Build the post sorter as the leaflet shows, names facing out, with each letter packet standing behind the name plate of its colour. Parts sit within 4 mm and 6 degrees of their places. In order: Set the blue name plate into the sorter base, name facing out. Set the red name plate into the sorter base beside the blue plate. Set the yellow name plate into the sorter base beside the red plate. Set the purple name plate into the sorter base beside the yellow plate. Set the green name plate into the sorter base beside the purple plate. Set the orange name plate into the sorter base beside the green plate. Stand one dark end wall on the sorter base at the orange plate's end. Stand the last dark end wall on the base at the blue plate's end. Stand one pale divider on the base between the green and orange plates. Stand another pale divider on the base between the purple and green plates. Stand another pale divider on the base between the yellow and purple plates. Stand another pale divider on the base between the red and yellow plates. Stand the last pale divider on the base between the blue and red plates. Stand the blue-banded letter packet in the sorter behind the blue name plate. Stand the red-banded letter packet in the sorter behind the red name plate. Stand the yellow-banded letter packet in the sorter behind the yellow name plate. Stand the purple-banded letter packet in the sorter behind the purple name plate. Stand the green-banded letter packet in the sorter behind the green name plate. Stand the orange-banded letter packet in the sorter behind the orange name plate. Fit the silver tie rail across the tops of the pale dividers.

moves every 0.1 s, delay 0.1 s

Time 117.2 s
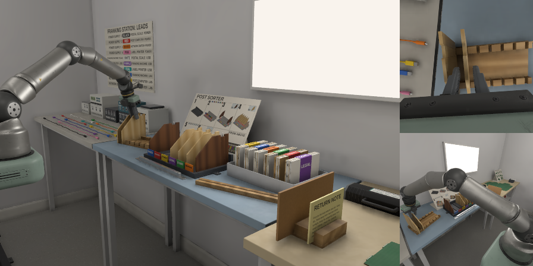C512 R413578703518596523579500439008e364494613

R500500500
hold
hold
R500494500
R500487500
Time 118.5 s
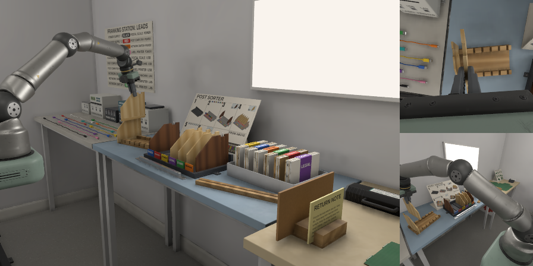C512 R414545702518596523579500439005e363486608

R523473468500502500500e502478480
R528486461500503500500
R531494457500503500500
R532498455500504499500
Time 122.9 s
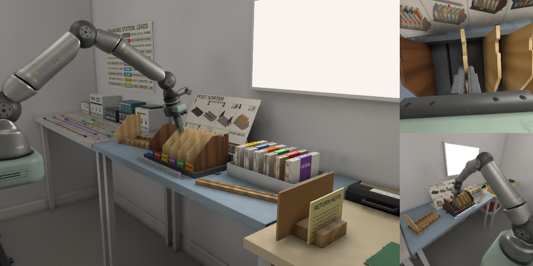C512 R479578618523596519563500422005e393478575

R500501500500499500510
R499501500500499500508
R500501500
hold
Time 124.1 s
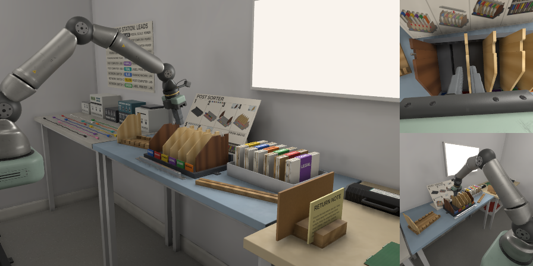C512 R478568619523596519564500423013e391475573

R472494525500498500513
R466499531500497500500
R463500535500497501500
R462500536500497501500
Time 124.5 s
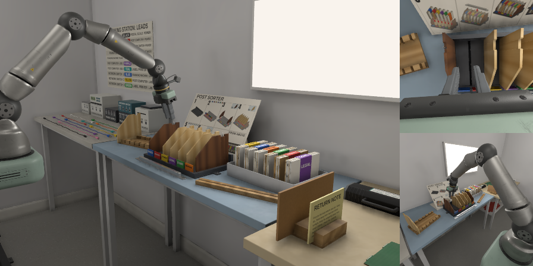C512 R465566631522595520566500425026e383470576

R461500536500497500500
R461499535500497500500
R462499535500497500500
R462500536500497500500
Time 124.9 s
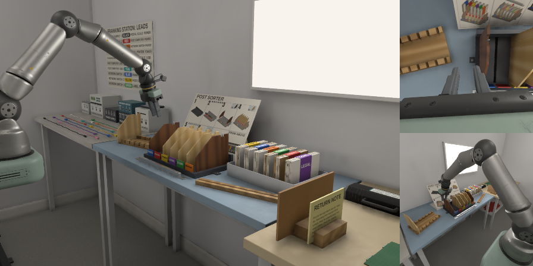C512 R447565647521596521570501428026e374468582

R461500536500497500500
R461500535500496500500e480502516
R462500535500496500500
R462500536500497500500
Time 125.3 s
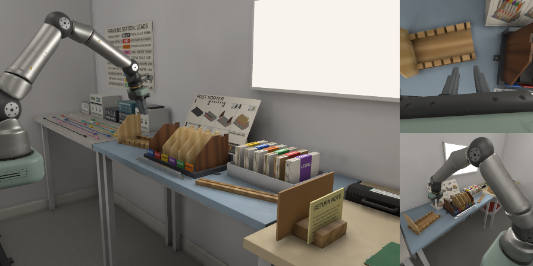C512 R430565663520596522574500432026e366468589

R462500536500497500500
R461500536500497500500
R461500535500497500500
R462500535500497500500
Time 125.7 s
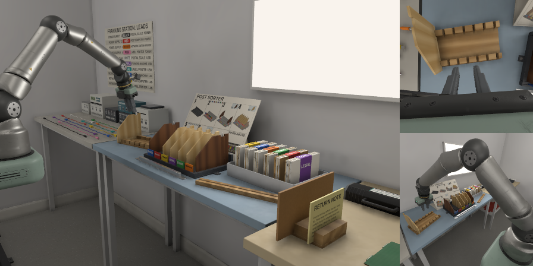C512 R413565679519596522576500436026e358471596

R464501533500497500500
R469506529
R477510522501498501500
R487514512
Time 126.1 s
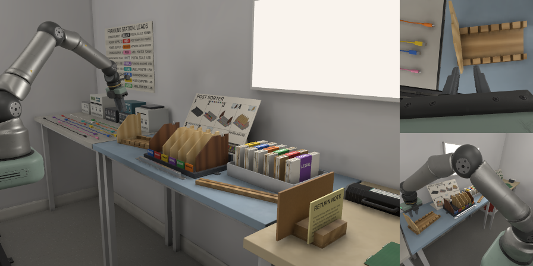C512 R398567693518596523579500438026e351476603

R495514505
R498508502
hold
hold
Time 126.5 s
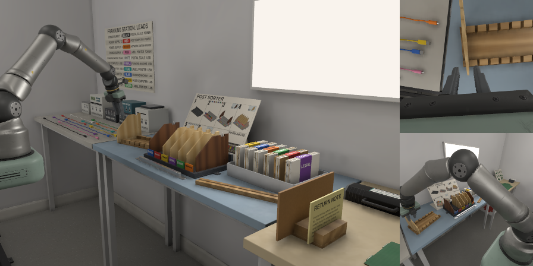C512 R395572695517596524579501439026e351479606

R506503507
R512507515
R517511522
R520512526
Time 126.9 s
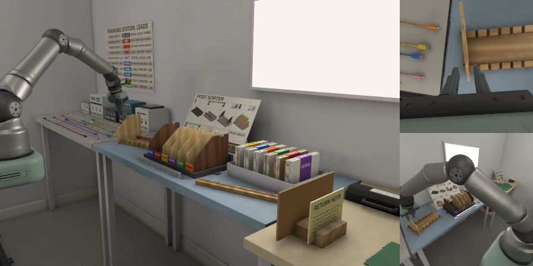C512 R399574700517596524579501439026e353482608

R518510523500500499500
R512507516
R506504508
R502504502
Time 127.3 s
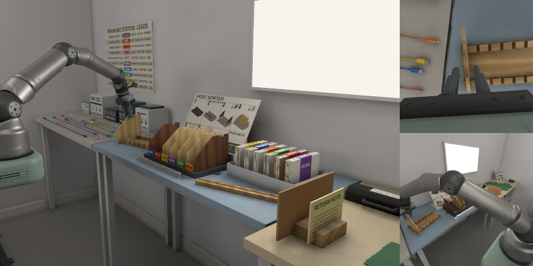C512 R405577708518596523579500439026e358495615

hold
hold
hold
R500500500500500500474
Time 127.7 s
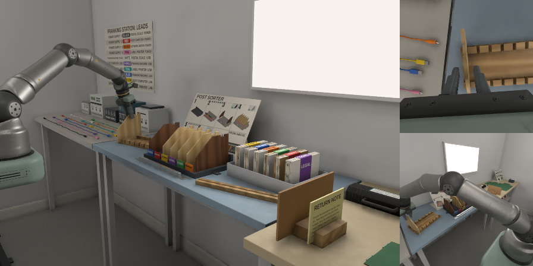C512 R406578708518595524579500439026e359496616

hold
hold
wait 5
R499501501
hold
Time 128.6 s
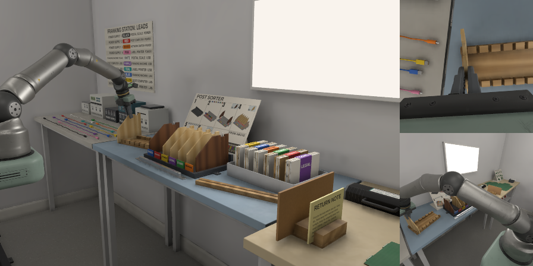C512 R406578708518595524579500439005e358496616

hold
hold
R500495500
R500488500
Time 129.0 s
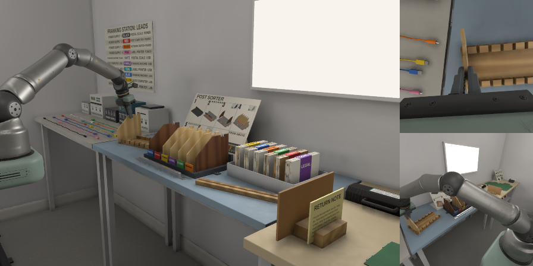C512 R405578709518596523579500439005e358496616

R501481500
R500476500
R500465500
R500454500
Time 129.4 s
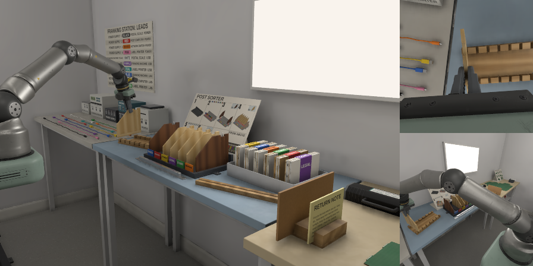C512 R405569708518596524579500439005e358493615

R501448499
R503448497
R508452490
R514460481500501500500
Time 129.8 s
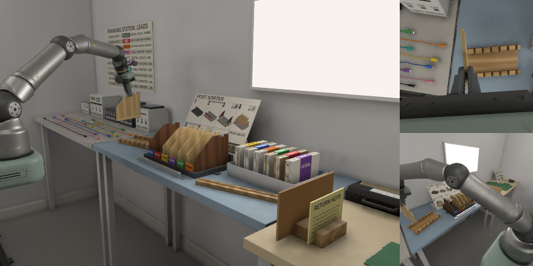C512 R406546707518595524580500439005e358489611

R522472470500503500500
R528484462500504500500
R531493458500503500500
R532498457500503499500
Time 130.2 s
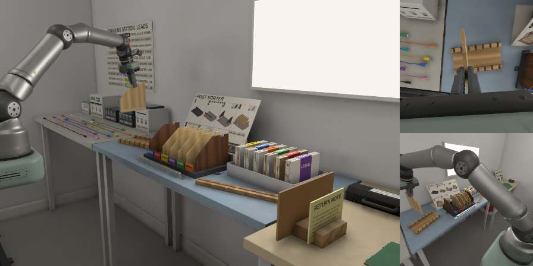C512 R417535693519595523577500436005e361479603

R532500456500504499500e502480476
R532500456500504500500e503483477
R531499457501504500500e505485478
R532499456500504499500
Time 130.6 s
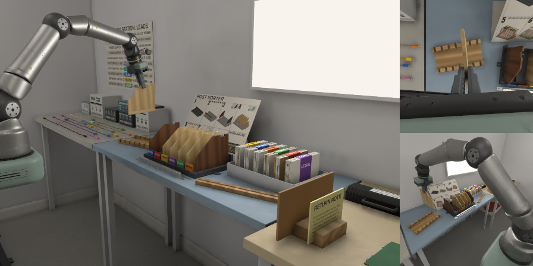C512 R431535674521595523573500432005e363469591

R532500456500503499500
R532501457500503500500
R532500456500504500500
R532500456500504499500
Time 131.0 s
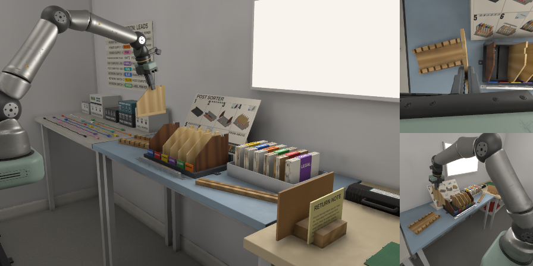C512 R446535654523595522570500428005e366464582

R532502457501503499500
R532508458500503499500
R529519463500504499500
R525530469
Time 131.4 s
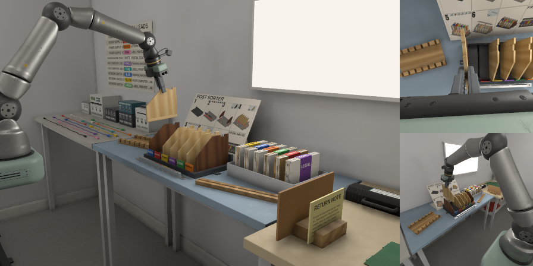C512 R460538635525594522566500425005e371462575

R519541479500502500500
R513548489
R506550497
R503547500
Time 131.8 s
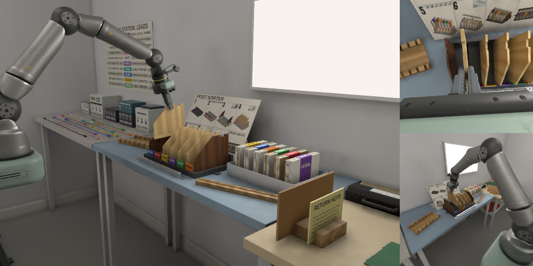C512 R468557627526594521564500423005e378466574

R502536502
R501524501
R500511500
hold
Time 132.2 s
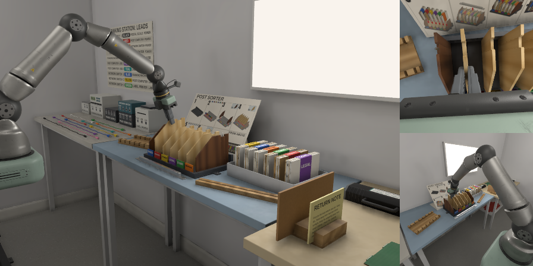C512 R468572627526594521564500423005e384472577

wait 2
R500500500
R501500501
R502500502
R502501502
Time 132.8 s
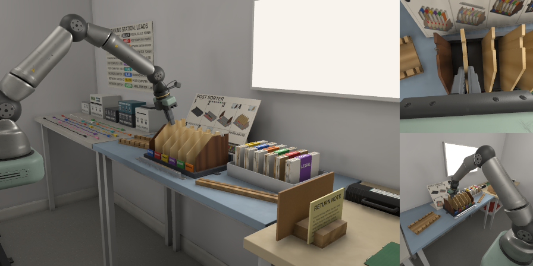C512 R469572628526594521564500423005e384472578

hold
R501502500
R501504500501500499500
R501505500
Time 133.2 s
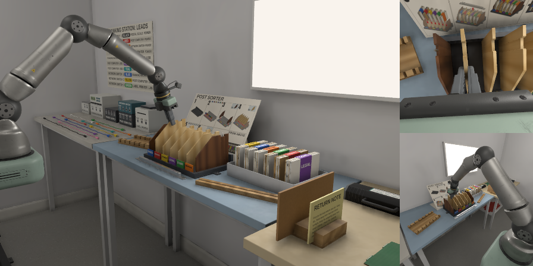C512 R469573628526594521564500423005e385473578

R501505501
R500506501
R500505501
R501505502500500500500
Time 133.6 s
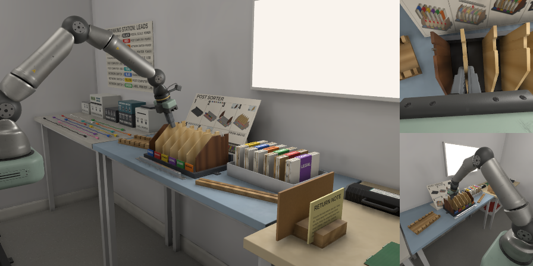C512 R469575628526594521564500423005e385474579

R502505502499500501500
R502505502499500501500
R502505502500500501500
R502505502500500501500
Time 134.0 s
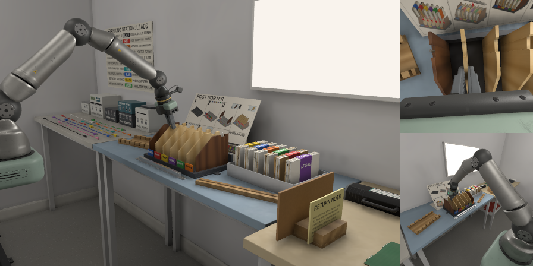C512 R470577628525595519563499422005e386475580

R501502501500499501500
hold
R500501501
R500501501500500500500
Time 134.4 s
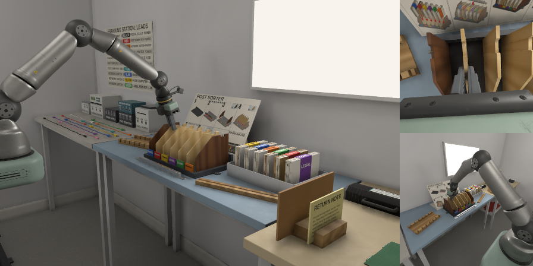C512 R470578629523595519563500423005e387477581

hold
hold
R501501501500499500510
R501501501500500500508
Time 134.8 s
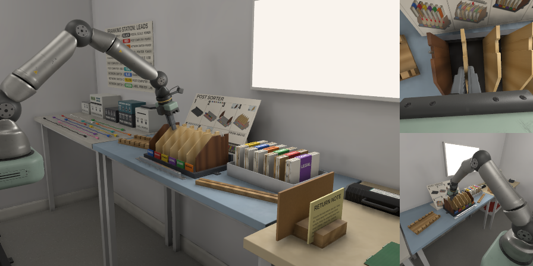C512 R470578629524595518563499423008e387477581

R500501500
hold
hold
R500499500
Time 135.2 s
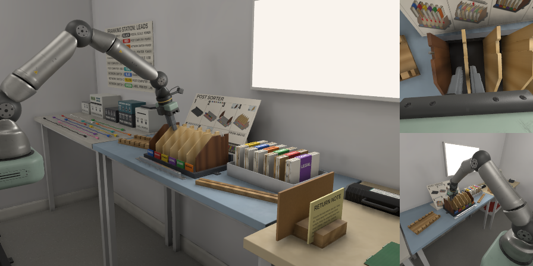C512 R470578629524595518563499422013e387477581

R500496500
R501489500
R501483502
R504478507501500500500
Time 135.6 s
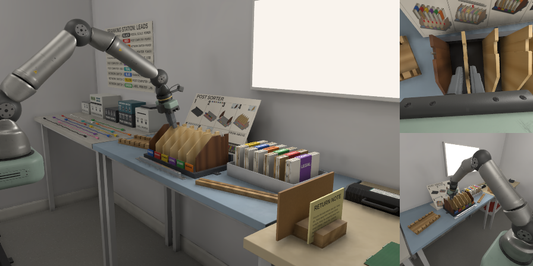C512 R470575629524595518563499422013e387476581

R508479514502500499500
R513487522503501497500
R515494527503501496523
R513498524503501497500
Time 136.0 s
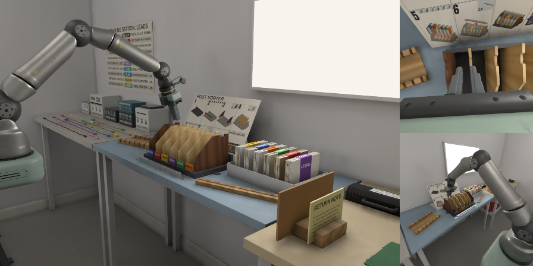C512 R475568637527594521563500422013e387476582

R508500516502500498500
R504500507501500499500
hold
hold
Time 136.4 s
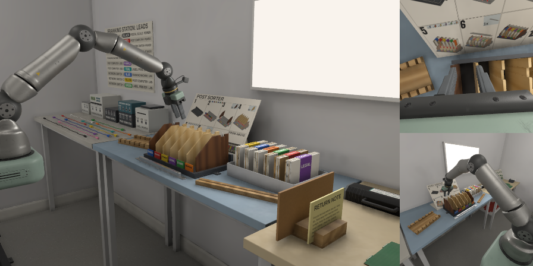C512 R478567642529593523562500422036e388481585

R500500500
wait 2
B500499500
B500494500
B501485500
B501476500
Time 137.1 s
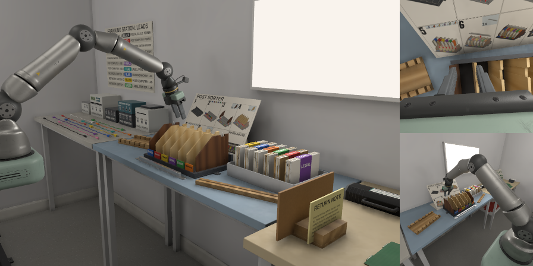C512 R479567641529593523562500422036e389481584

B501467500
B501459500
B501452499
B502447499
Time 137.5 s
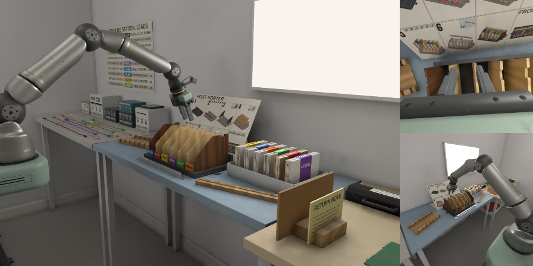C512 R489567629529593523562500422036e398481573

B502442500
B502437500
B502435500
B502433499
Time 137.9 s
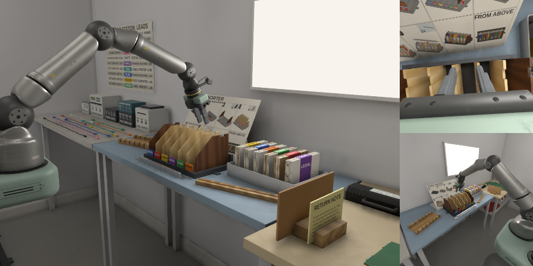C512 R506567607529593523562500422036e414481553

B502433499
B503434500
B503437500
B502440500
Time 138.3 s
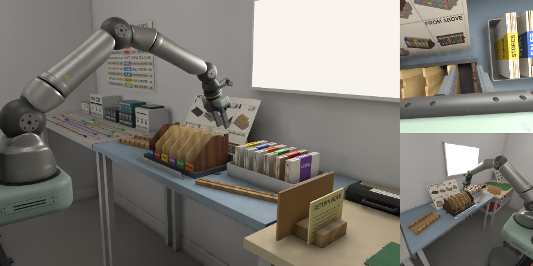C512 R526567584529593523562501421036e434481530

B501445500
B501450500
B502457499
B502464499
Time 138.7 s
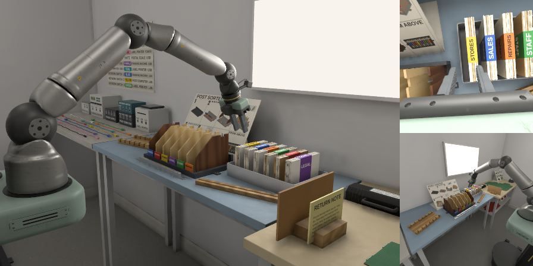C512 R541567565529593523562501421036e450481510

B501472500
B500481500
B500491500
hold
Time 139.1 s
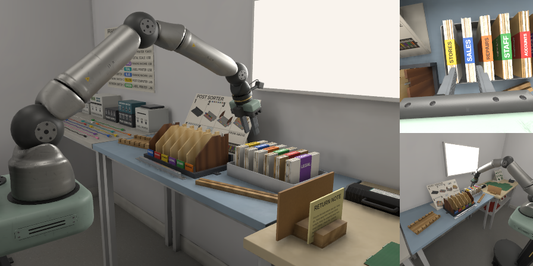C512 R548567556529593523562501421036e458481500

hold
hold
hold
R501509500
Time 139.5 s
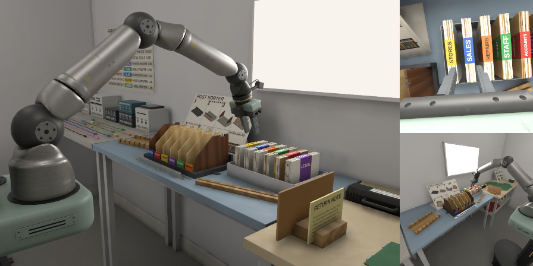C512 R548567557529593523562501421036e458481499

R503519499500499500500
R504529499
R505533499500499500500
R504528499
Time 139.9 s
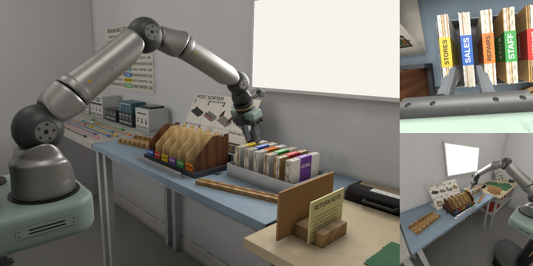C512 R549577556528593524563501422036e461484500

R503518499
R501510499
R500505500
R500502500
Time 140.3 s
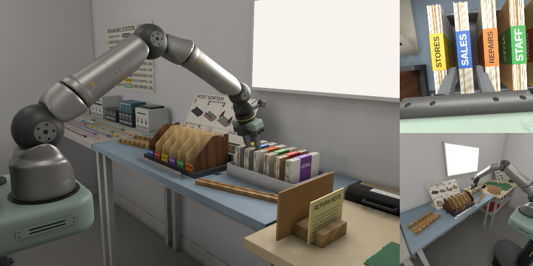C512 R550584556529593524563501422036e464488501

hold
R500500500500499500464
hold
hold
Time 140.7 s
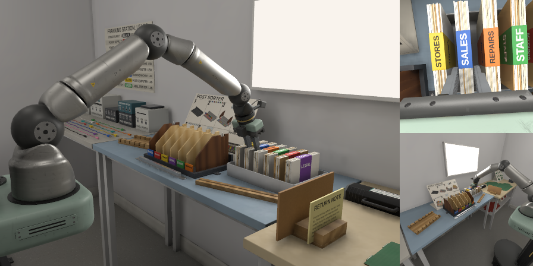C512 R550585556528593524564501423024e464488501

hold
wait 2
R500489500
R500477500
R500462500
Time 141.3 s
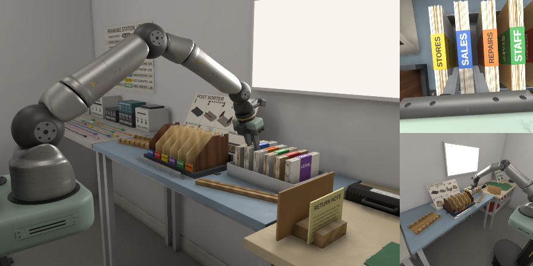C512 R550582556528593524564501423023e464488501

R500453500
R500448500
R499447501
R495448504
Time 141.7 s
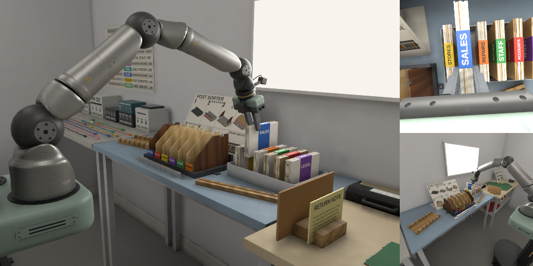C512 R550561556528593524564501423023e460481498

R488450509
R478459516
R469469523
R462480528
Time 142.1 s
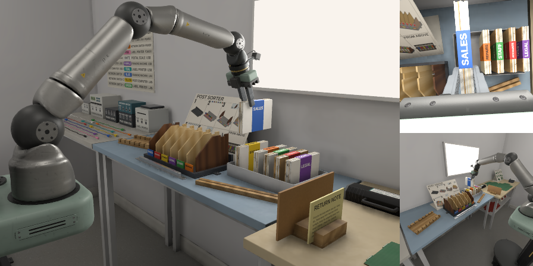C512 R543541561528593524564501423023e453474497

R459490530
R458497531
R457499531
R457499531
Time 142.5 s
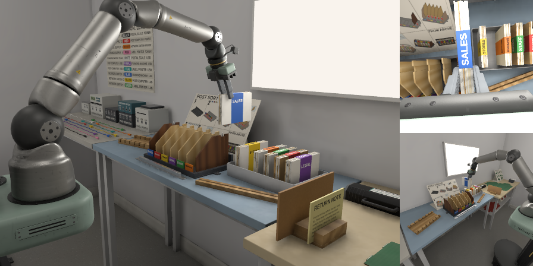C512 R524537575528593524563500423023e442470500

R456499531
R457500531
R457500532e478501514
R457500531e478503515
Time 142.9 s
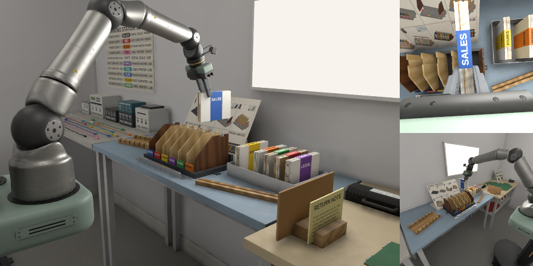C512 R505536589528593524563500423023e433468505

R457500531
R458499531
R457499531
R456500531
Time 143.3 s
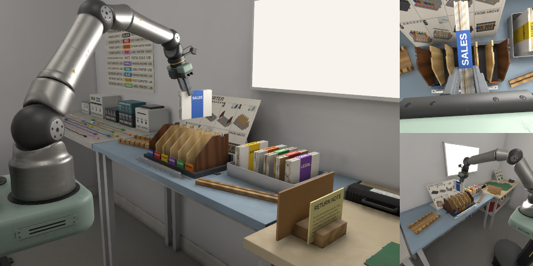C512 R485536603528593524563500423023e424470511

R457500531
R457502532
R458506530
R464517526
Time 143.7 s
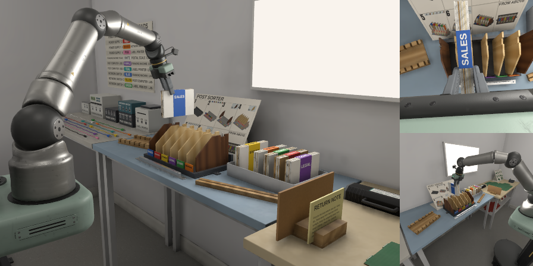C512 R466537617528593524563500423023e416475518

R473528521501499500500
R483540514
R492548507
R497550504
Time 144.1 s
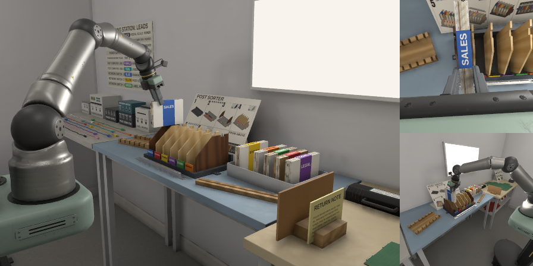C512 R455552625528593524564501423023e411482525

R500547502
R501535500500500500500
R501523500
R500511500
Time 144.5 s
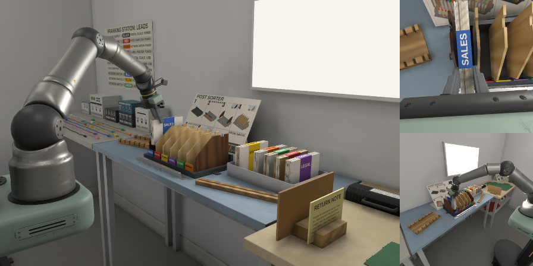C512 R455570626528593524564501423023e411488529

hold
hold
hold
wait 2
R501507500
